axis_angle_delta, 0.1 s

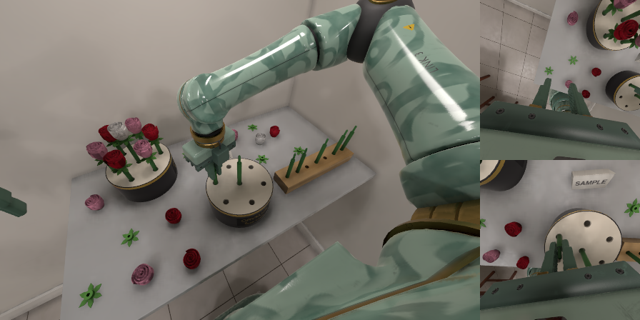R 438 -114 134, 1 1 -100, 28 -96 -1, 11. L 410 210 274, 6 1 -100, 13 -99 0, 34. Base. Camera 159 -37 508, 57 -31 -76, -48 -88 0

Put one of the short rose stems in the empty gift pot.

right position: 0.1 -0.1 0.1; rotation: -0.85 0.52 0.00 0.5; gripper: 2.8
left position: 0.0 0.0 0.0
base: 0.0 0.0 0.0
